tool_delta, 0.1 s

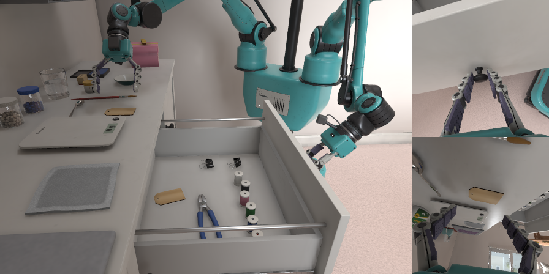R -274 264 801, 3 75 -66, 100 0 5, 105. L 268 467 659, -70 72 -3, -4 1 100, 33. Camera 561, 0 47 88, 100 1 0

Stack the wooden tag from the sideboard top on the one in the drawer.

R498502500500506491496 L498499498500498499468
